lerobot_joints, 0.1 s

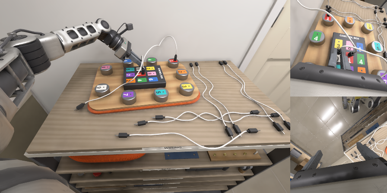R joints -6 115 28 105 -60 102 -154, 342 -381 292, 0 0 -100, 0 100 0, 110. L joints 82 49 -84 51 128 -66 110, 616 311 106, 33 -63 -70, -88 -47 1, 12. Torso joints 346. Base. Head 26 43. Camera 114 36 424, 65 32 -69, 44 -90 0
{"right_j1.pos": -6.4, "right_j2.pos": 115.5, "right_j3.pos": 27.8, "right_j4.pos": 104.8, "right_j5.pos": -59.6, "right_j6.pos": 101.5, "right_j7.pos": -154.3, "right_grip.pos": 100, "left_j1.pos": 82.0, "left_j2.pos": 48.9, "left_j3.pos": -84.3, "left_j4.pos": 51.4, "left_j5.pos": 128.3, "left_j6.pos": -66.3, "left_j7.pos": 110.2, "left_grip.pos": 11, "t1.pos": 345.9, "forward.pos": 0.0, "left.pos": 0.0, "turn_left.pos": 0.0, "pan.pos": 26.0, "tilt.pos": 43.5}

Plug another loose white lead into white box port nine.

{"right_j1.pos": -6.5, "right_j2.pos": 115.6, "right_j3.pos": 27.8, "right_j4.pos": 104.8, "right_j5.pos": -59.6, "right_j6.pos": 101.5, "right_j7.pos": -154.3, "right_grip.pos": 100, "left_j1.pos": 81.2, "left_j2.pos": 48.6, "left_j3.pos": -84.2, "left_j4.pos": 51.1, "left_j5.pos": 128.2, "left_j6.pos": -65.8, "left_j7.pos": 109.7, "left_grip.pos": 0, "t1.pos": 345.8, "forward.pos": -0.1, "left.pos": 0.0, "turn_left.pos": 0.0, "pan.pos": 26.0, "tilt.pos": 43.5}
